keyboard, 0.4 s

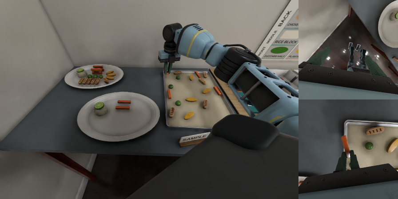R 107 364 593, -1 100 0, 97 1 23, 13. L -353 115 2, 1 100 0, 85 0 53, 110. Base. Head -32 45. Camera 425, 0 71 70, 100 0 0

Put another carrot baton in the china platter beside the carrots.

R> a63 r20 s60 e4 x2
